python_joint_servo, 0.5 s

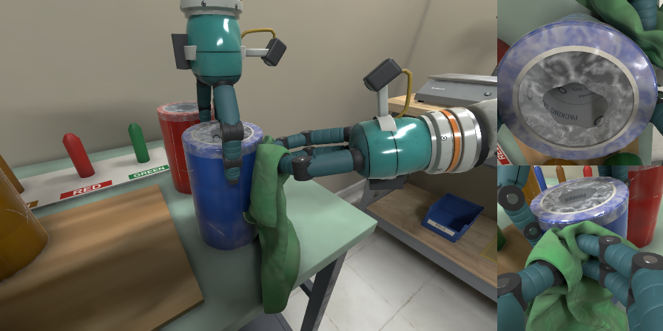R joints 39 62 -52 118 -73 14 -130, 422 -45 146, 33 90 -27, 92 -38 -12, 0, tips 0 -10 144, 12 4 145, -12 5 145. L joints 102 37 -88 93 -81 77 -89, 447 24 147, 0 0 -100, -96 -28 0, 97, tips 0 55 146, 12 -60 147, -12 -58 146. Torso joints 484. Base. Head -2 30. Camera 198 -3 265, 87 -3 -50, -3 -100 0
right.servo_j([0.684, 1.084, -0.905, 2.066, -1.279, 0.248, -2.265])
right.gripper.move(0.000)
right.move_thumb(0.000, -0.010, 0.144)
right.move_index(0.012, 0.004, 0.145)
right.move_middle(-0.012, 0.005, 0.145)
left.servo_j([1.778, 0.654, -1.539, 1.621, -1.420, 1.338, -1.555])
left.gripper.move(0.097)
left.move_thumb(0.000, 0.055, 0.146)
left.move_index(0.012, -0.060, 0.147)
left.move_middle(-0.012, -0.058, 0.146)
torso.move(0.484)
base.move(0.000, 0.000, 0.000)
head.move(-0.035, 0.523)

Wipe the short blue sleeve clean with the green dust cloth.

right.servo_j([0.694, 1.089, -0.916, 2.066, -1.254, 0.241, -2.283])
right.move_thumb(0.000, 0.017, 0.128)
right.move_index(0.012, -0.015, 0.134)
right.move_middle(-0.012, -0.016, 0.134)
left.servo_j([1.745, 0.648, -1.504, 1.620, -1.446, 1.359, -2.223])
left.gripper.move(0.083)
left.move_thumb(0.000, 0.020, 0.143)
left.move_index(0.012, -0.029, 0.147)
left.move_middle(-0.012, -0.028, 0.146)
